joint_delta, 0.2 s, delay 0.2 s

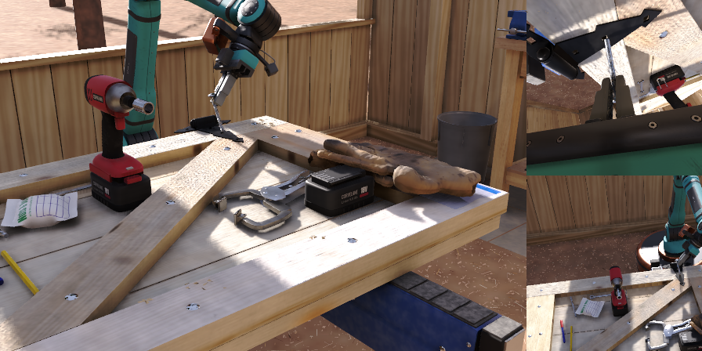R joints -1 13 90 -41 76 108, 805 -135 961, 9 -63 -77, 98 -7 17, 6. Camera 1966 -897 1292, -74 57 -35, 61 79 -2

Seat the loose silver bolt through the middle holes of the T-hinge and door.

R500500505499496504494
